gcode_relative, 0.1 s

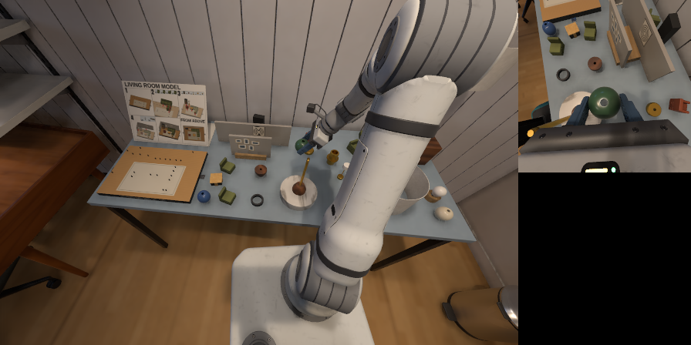R 523 -53 209, 18 46 -87, 94 -34 2, 54. Base. Camera -3 146 752, 60 -3 -80, -6 -100 0

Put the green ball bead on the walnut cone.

G91 G1 X-18.9 Y0.9 Z20.4 A0.0 B0.0 C0.6 S45.3
